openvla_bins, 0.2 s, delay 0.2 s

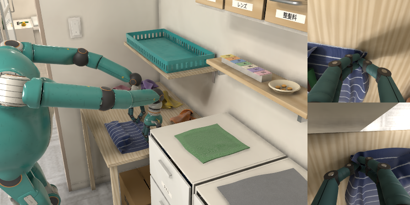R -12 186 1568, -10 92 38, -92 6 -39, 0, tips 0 -7 143, 12 5 145, -12 4 145. L -91 94 1766, 3 90 43, 92 -19 35, 0, tips 0 7 146, 12 -5 147, -12 -4 147. Base. Camera 868, -3 -90 -43

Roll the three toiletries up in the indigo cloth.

124 119 122 133 131 120 0 128 128 128 128 128 128 128 128 128 124 118 121 130 130 124 0 128 128 128 128 128 128 128 128 128 128 128 128
